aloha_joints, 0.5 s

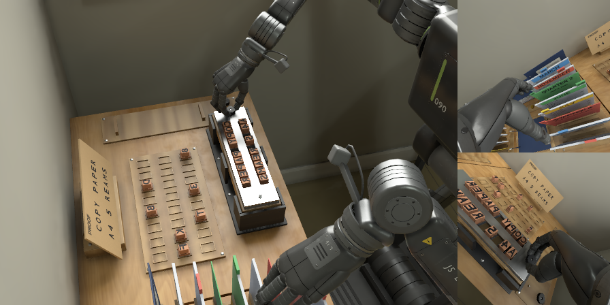R joints 107 89 -121 121 -122 44 -141, 407 -381 96, 0 0 -100, 99 12 0, 15, tips 16 32 123, 25 61 124, 7 63 125, -10 40 60, -21 40 54. L joints 78 37 -40 97 52 -105 37, 551 228 325, -1 0 -100, -100 0 1, 96, tips 15 12 123, 21 -106 124, 4 -106 125, -13 -107 122, -28 -104 102. Torso joints 282. Base. Camera 777 508 1015, -25 -61 -75, -93 37 1
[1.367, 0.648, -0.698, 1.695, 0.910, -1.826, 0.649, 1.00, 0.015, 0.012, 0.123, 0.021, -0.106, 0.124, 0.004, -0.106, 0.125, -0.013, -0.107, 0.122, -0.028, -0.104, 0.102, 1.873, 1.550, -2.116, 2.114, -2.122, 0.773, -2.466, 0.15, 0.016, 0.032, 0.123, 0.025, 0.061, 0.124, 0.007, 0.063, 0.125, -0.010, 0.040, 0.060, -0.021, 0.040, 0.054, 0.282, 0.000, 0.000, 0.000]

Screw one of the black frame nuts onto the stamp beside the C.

[1.366, 0.648, -0.699, 1.695, 0.910, -1.825, 0.648, 1.00, 0.015, 0.012, 0.123, 0.021, -0.106, 0.124, 0.004, -0.106, 0.125, -0.013, -0.107, 0.122, -0.028, -0.104, 0.102, 1.723, 1.281, -1.990, 2.183, -2.368, 1.456, -1.263, 0.00, 0.020, 0.068, 0.106, 0.021, 0.044, 0.118, 0.005, 0.044, 0.116, -0.010, 0.041, 0.057, -0.021, 0.041, 0.051, 0.282, 0.000, 0.000, 0.000]
